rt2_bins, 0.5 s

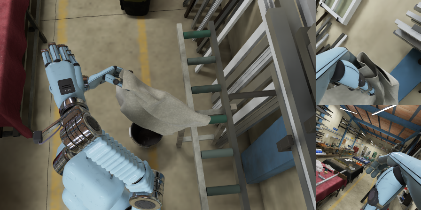R 193 215 1958, 1 45 -89, 53 75 38, 108, tips 16 23 126, 25 155 127, 7 155 127, -11 156 122, -28 156 103. L 404 183 1605, 2 -96 -27, -100 -2 0, 0, tips 14 -79 126, 19 -94 128, 6 -93 128, -11 -90 122, -28 -92 107. Camera 86 -255 2686, 28 25 -93, 64 -77 -2

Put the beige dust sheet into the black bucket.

0 128 128 128 128 128 128 0 128 128 128 128 128 128 128 128 128 128 128 128 128 128 128 161 161 37 165 100 151 255 128 128 128 128 128 128 128 128 128 128 128 128 128 128 128
